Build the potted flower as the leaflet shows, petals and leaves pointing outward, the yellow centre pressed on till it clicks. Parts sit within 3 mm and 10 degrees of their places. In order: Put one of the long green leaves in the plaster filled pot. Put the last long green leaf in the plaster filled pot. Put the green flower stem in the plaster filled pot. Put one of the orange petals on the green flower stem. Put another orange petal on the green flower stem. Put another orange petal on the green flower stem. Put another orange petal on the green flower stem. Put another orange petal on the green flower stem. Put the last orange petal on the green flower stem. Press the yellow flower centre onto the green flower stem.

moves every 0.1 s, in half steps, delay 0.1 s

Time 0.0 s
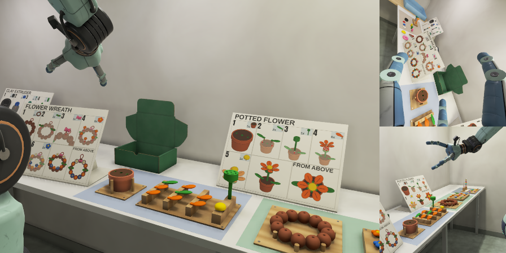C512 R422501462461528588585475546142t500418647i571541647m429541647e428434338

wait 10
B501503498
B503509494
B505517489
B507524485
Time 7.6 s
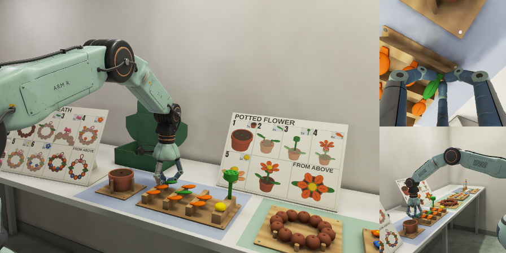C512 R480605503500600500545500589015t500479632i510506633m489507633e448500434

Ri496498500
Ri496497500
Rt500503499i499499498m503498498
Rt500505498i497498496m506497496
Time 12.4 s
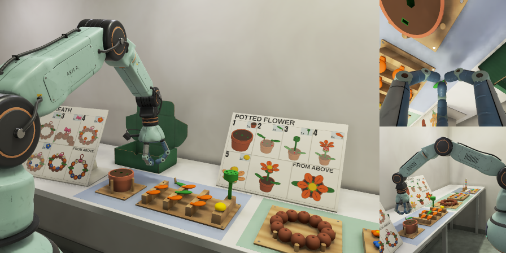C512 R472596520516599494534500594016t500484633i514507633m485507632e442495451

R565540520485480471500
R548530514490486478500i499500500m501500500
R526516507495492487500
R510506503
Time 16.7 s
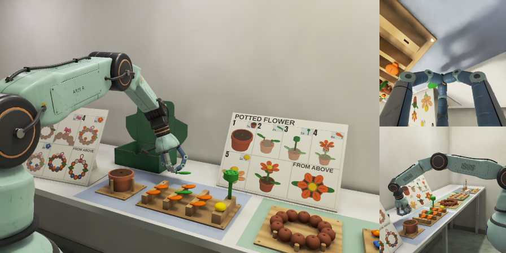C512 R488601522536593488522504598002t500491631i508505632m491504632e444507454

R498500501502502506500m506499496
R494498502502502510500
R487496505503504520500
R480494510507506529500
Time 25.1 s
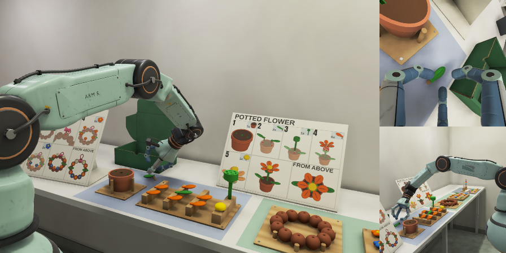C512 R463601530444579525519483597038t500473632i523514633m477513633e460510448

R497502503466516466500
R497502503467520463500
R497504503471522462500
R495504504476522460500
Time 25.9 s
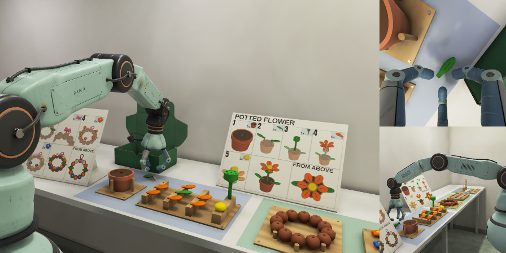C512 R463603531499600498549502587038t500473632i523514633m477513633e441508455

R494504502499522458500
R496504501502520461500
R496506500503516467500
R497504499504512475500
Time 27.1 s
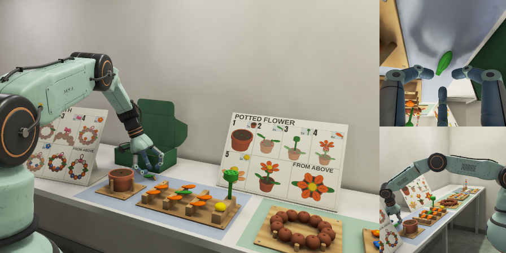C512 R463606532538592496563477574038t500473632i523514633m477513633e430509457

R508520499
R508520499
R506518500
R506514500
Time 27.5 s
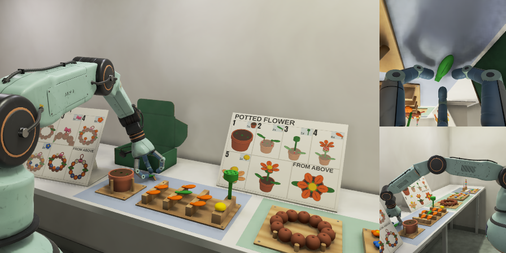C512 R465610532538593496563477574038t500473632i523514633m477513633e431512458

R504508499
R502504499
hold
Rt500506500i496497500m505498500
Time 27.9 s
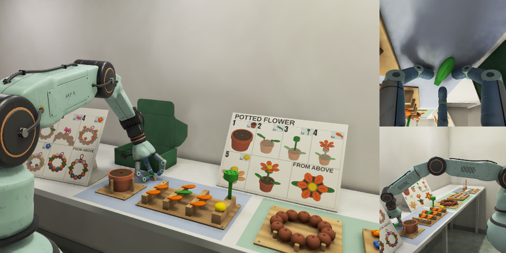C512 R465611532538592496563477574038t500473632i523514633m477513633e432513458

hold
Ri496497500m505497500
Rt500503500i495497500m504497500
Ri495497500m504497500
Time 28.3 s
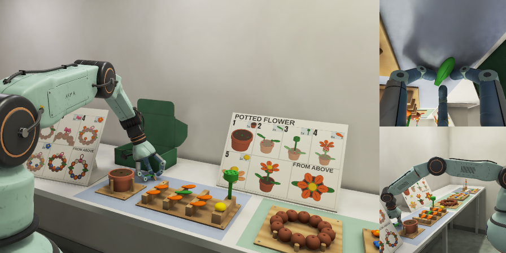C512 R465611532538592496563477574027t500479632i519511633m481511633e432513458

Rt500502500i495497500m505497500
Rt500503500i495497500m505497500
Rt500499500i495497500m505497500
Rt500498500i495497499m500500499
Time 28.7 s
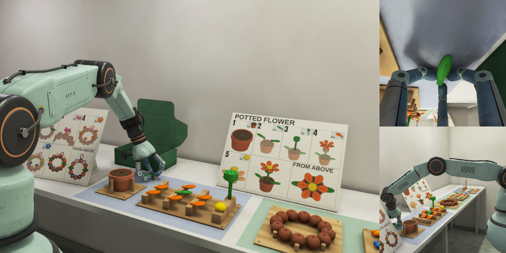C512 R465611532538592496563477574018t500481633i514508633m486508633e432513458

Ri495497499
Ri495497499
Ri496497500
Rt500502500i500500499m501500500
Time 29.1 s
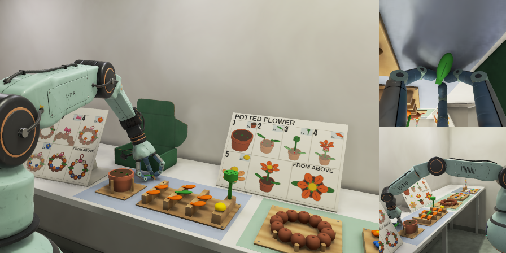C512 R465611532538592496563477574016t500478633i509505633m486508632e432513458

Rt500505498i498499497m504498498
Rt500507497i496497496m506496497
Rt500506497i494495496m507496496
Ri495495496
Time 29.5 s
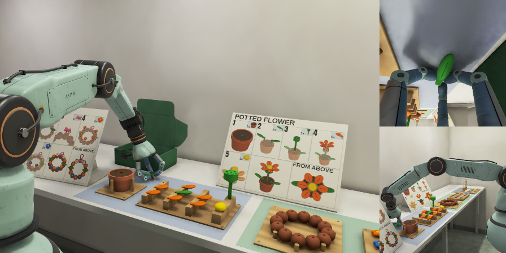C512 R465611532538592496563477574011t500481632i507506631m489506631e432513458

Rt500506497i495494496
Ri496494497m502498499
hold
hold
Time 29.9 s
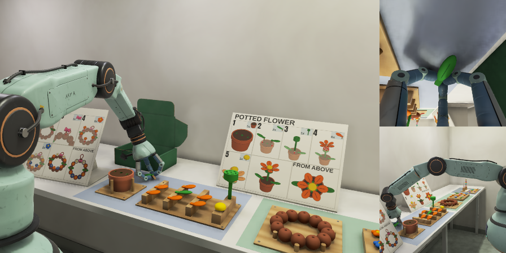C512 R465611532538592496563477574008t500481632i506505631m492505630e432513458

R500494500
R500488500t500507496i497493496
R500482500
R500474500
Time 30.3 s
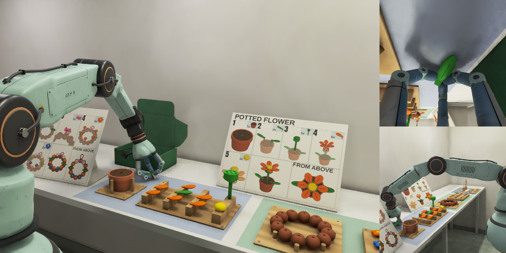C512 R465610532538592496563477574008t500481632i506505631m492505630e432511457

R500462500
R497456499i498492496m501499499
R494464496500500504500
R486474490497498510500
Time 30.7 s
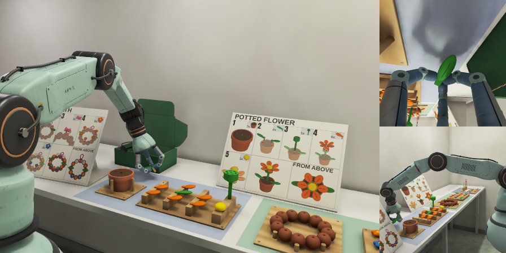C512 R465601531537593497563477574008t500481632i506505631m492505630e432505456

R470468477495492521500
R453460464495486532500
R440458454496484540500
R431466447496482546500
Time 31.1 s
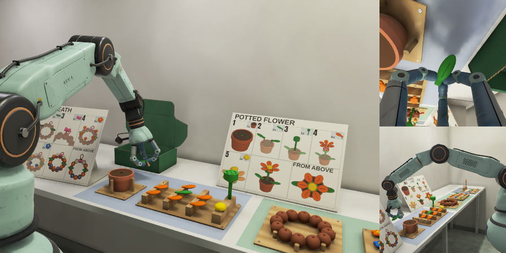C512 R456594526521598496560490579008t500481632i506505631m492505630e433490451

R428478446497484548500
R429488448499486548500
R435500452501488542500
R447510460501490536500
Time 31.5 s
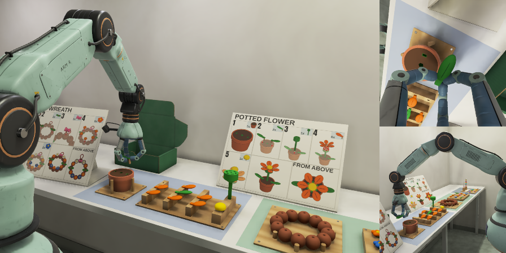C512 R440590514488599497550509586008t500481632i506505631m492505630e435480445

R462514472499494526500
R479512484499498515500
Ri498492497m500499500
R499504498
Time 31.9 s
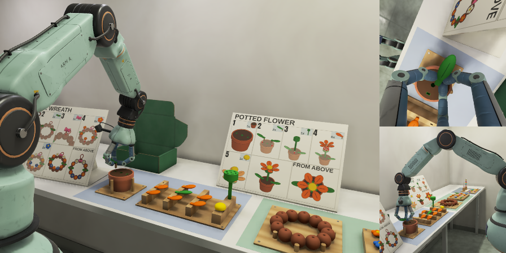C512 R432593509473596496545516588008t500481632i506505631m492505630e436479444

R500502500
hold
hold
R502506499506506498500
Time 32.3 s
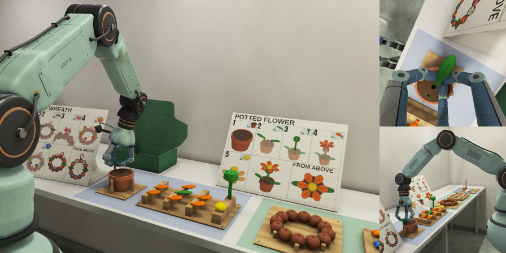C512 R432593509473596496544516588009t500481632i506505632m491505630e436479444

R504510500509510496500
R503508501506508498500
R501506502
R500508500
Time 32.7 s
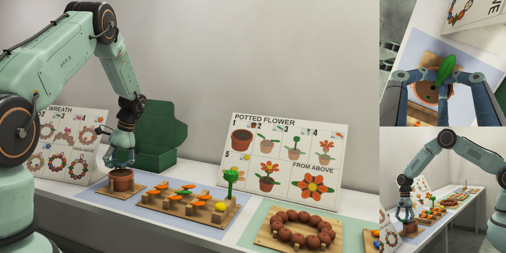C512 R433595509474597502549512586009t500481632i506505632m491505630e436478444

R500510500502500499500
R500510500
R500508500
R500506500
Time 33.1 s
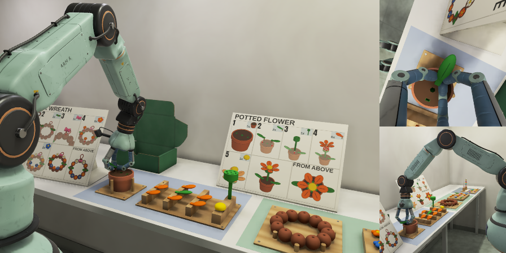C512 R433597509474597502549511586009t500481632i506505632m491505630e436479444

R500506500
hold
Rt500506496i497495497
R500504500499500498500t500502499i499498499m499500500
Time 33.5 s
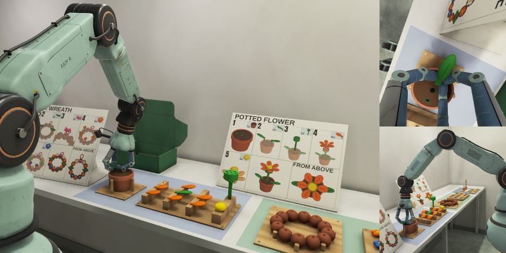C512 R433597509475597503549511586009t500481632i506505632m492505630e436479444

R500504500500500494500t500499500i501500500m499501500
R500502500498500488500t500497500i503501500m497502500
R502500499498500484500t500495500i505502500m495503501
R501498502500500483500t500489500i517508500m486507502
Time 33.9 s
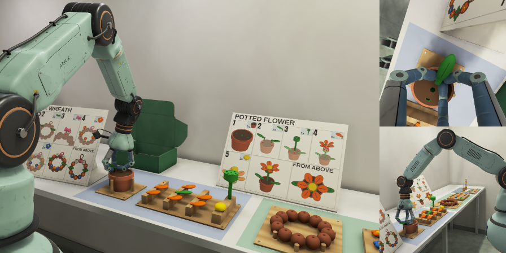C512 R433597509483598501550508586014t500478633i509506632m490507630e434478444

R501498502499500481500t500492500i515508500m488506502
R502498499497500482500t500499500i511505501
R501498497498498484500
R500498500499500485500m499501501
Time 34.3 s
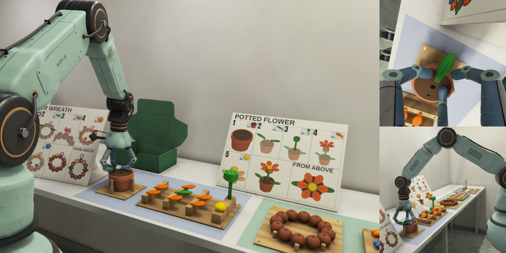C512 R434597509496600500551502586037t500472633i523513633m478513632e430477444

R500500500498500490500
R500500500
hold
hold
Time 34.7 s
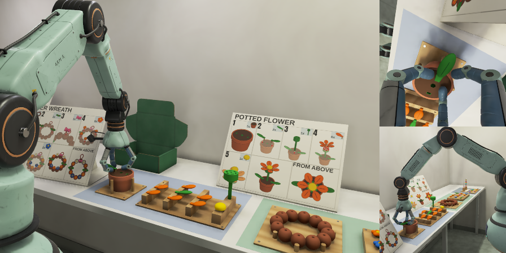C512 R434597509500600500551500586036t500474633i523513633m478513632e429477444

hold
R500496500
R500490500
R500486500
R503484503
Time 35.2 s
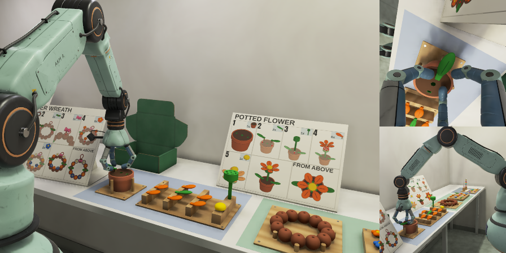C512 R434595509500600500551500586036t500474633i523513633m478513632e429476444

R509488507
R513496512
R514502514
R513504512
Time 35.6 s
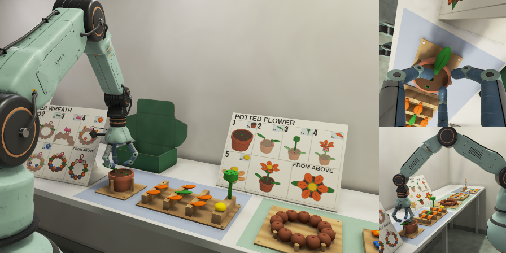C512 R437593512500600500551500586036t500474633i523513633m478513632e430477444

R507506508
R501510504
R500510500
R500510500
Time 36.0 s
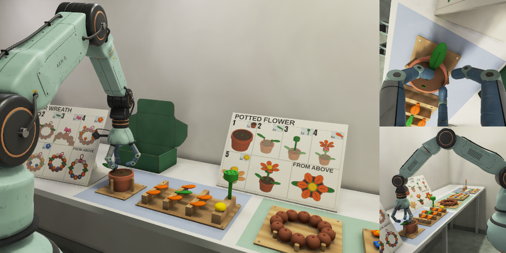C512 R438595513500600500551500586036t500474633i523513633m478513632e430479445

R500510500
R500508500
hold
hold
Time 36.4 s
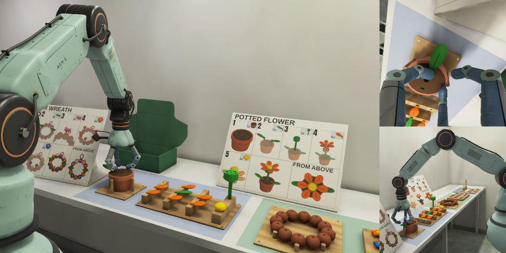C512 R438597513500600500551500586036t500474632i523513633m478513632e430479446

R500498500
R500494500
R500488500
R500488500
R500492500
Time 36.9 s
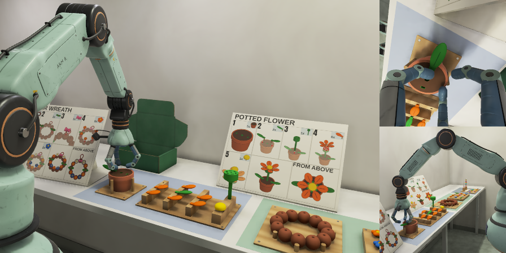C512 R438595513500600500551500586036t500474633i523513633m478513632e430478445

hold
hold
hold
R502488499t500501499i497499499m502499499
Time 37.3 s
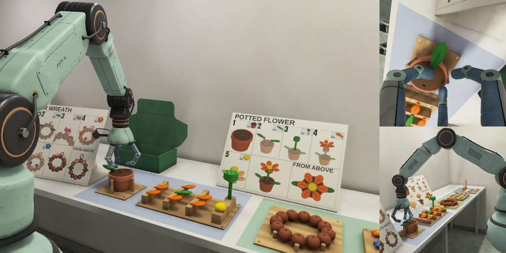C512 R438594513500600500551500586036t500474633i523513633m478513632e430478445

R507478495502500499500t500504498i495497497m505497497
R532476482510500498500t500501499i498499499m501499499
R560480467516498496500t500503500i497498499m503498499
R585486453523496493500t500499501i500500501m499500501
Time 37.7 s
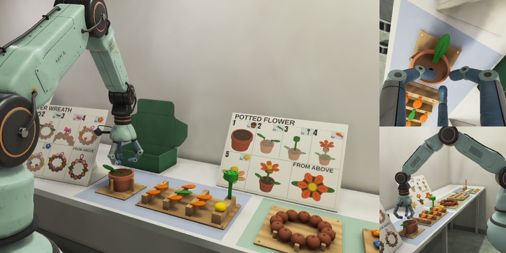C512 R445589509502600507550493586030t500476631i520511631m481511631e433471439

R599496446527496492500t500502500i497498499m503498500
R606504441520498490500t500499501i502501501m498501502
R607510443509496490500
R609514444496496495500
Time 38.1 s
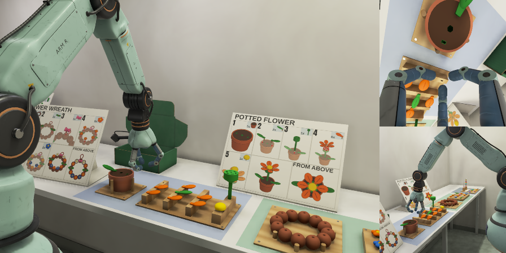C512 R468590497508597521546478586030t500476632i520511632m480511632e443464430

R608518447485496499500
R594522454479496506500
R578526464474498510500
R553526476478498508500
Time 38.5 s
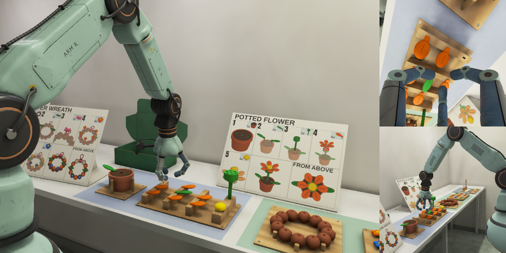C512 R488595485503600507545492589032t500476633i521512632m479512633e455470430

R527522488485498506500
R509512496493500503500
hold
R500500500
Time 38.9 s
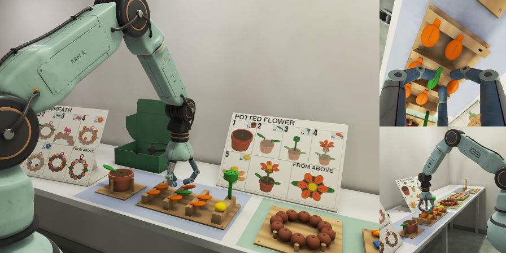C512 R492598484500600500544500590032t500476633i521512632m479512633e458474432

R500500500500500500500
R500502500
R502512499
R504522500
R503526501
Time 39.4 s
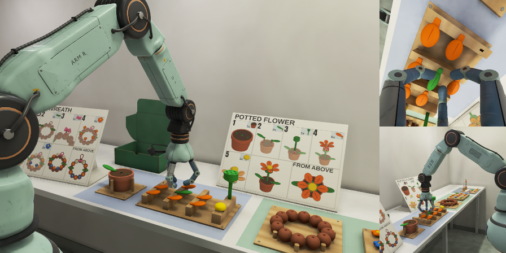C512 R492600484500600500544500590032t500476633i521512632m479512633e459476433

R501524502
R500520500
R500514500t500506500i496498501m505497500
R500508500
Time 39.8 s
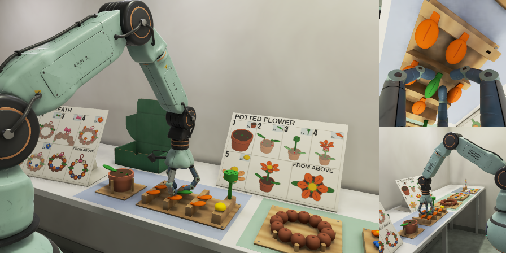C512 R493605484500600500544500590031t500477633i520512632m480512633e460479434

R500504500i496498500
R500502500t500499500i499500500m505497500
Rm505497500
hold
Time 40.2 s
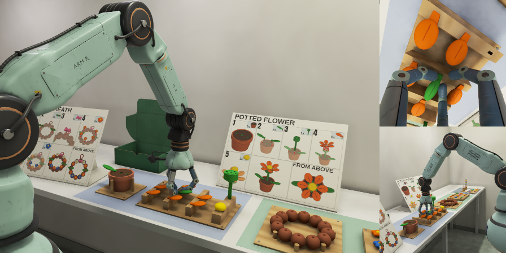C512 R493605484500600500544500590023t500480632i519510633m486508633e460479434

Rm505497499
Rm502499499
R500502500t500502499i496498497m503498497
Rt500504498i493496496m505497496
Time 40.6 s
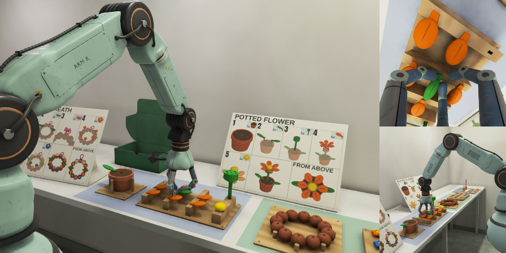C512 R493605484500600500544500590022t500479632i519510633m488507633e460479434

hold
Rm506497496
Ri493497496
hold
hold
Ri492497496m507497496
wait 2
R500500500t500502499i496499498m504498498
Rt500500499i499500500m501500500
R502498499t500498500i502501500m498501500
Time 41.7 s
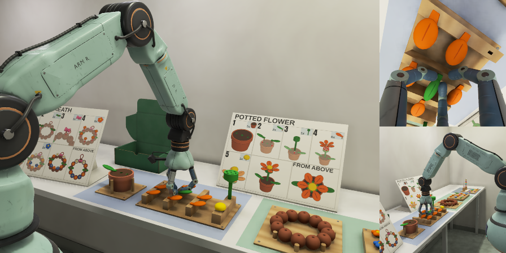C512 R493605484500600500544500590021t500480632i519510633m488507633e460479434

Rt500501501i498500499m502499499
Rt500503500i494498497m504497497
Ri494498497
Rm503498498
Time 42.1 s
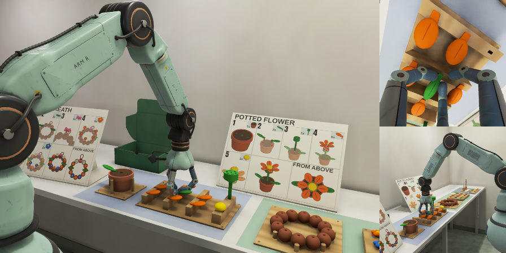C512 R493605484500600500544500590019t500480632i519510633m490506631e460479434

Rt500503498i494497496
Rt500504498i493497496m502499499
Ri492496496m502498499
Rt500505497i492496495m503498498
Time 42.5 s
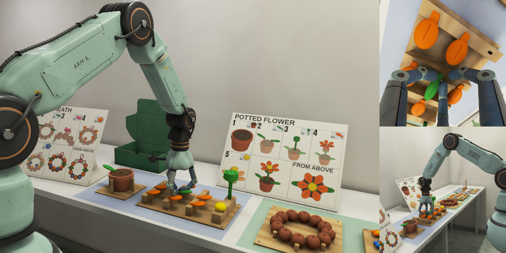C512 R493605484500600500544500590018t500481632i519510633m492506631e460479434

R502502499i491495495m502497498
hold
Rt500506497m502497499
Ri491496495
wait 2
R503500501m500496499
R503498501
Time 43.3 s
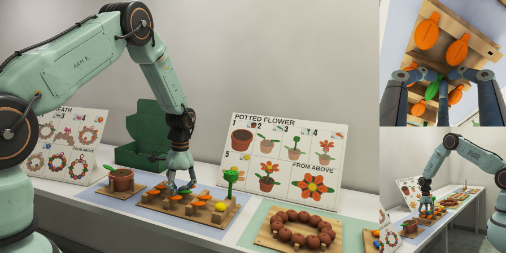C512 R492605484500600500544500590016t500481632i518509633m493506631e460479434

hold
R503498501
Rt500505498i497499499m503496497
hold
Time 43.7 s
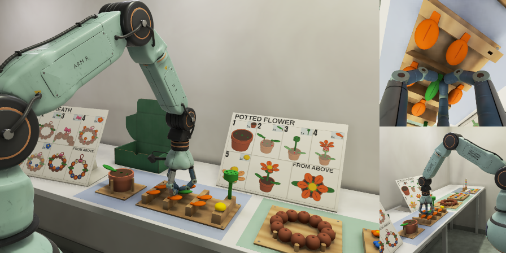C512 R492605484500600500544500590010t500481632i510505628m493506631e460479434

hold
hold
hold
R501496502t500503498i502502501m499498499
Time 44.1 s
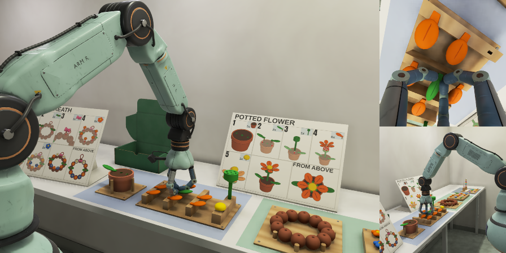C512 R493605484500600500544500590009t500482632i510505629m495506630e460479434

R501494502
R501492502t500505498i500500501m501497499
R501490502t500506498i498499500m503498499
hold
